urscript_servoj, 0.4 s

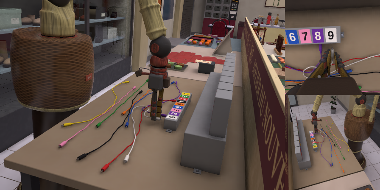R joints 15 38 35 83 1 24 -16, 588 -150 40, 0 0 -100, 0 -100 0, 10. Torso joints 348. Base. Camera 839 -1136 486, -28 90 -34, 94 32 7
servoj([0.2667, 0.6663, 0.6062, 1.4493, 0.0156, 0.4115, -0.2810])
rq_move(235)
set_torso([0.348])
set_base([0.000, 0.000, 0.0000])

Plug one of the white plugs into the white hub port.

servoj([0.2646, 0.6637, 0.6074, 1.4523, 0.0153, 0.4096, -0.2789])
rq_move(254)
set_base([0.000, 0.000, 0.0001])
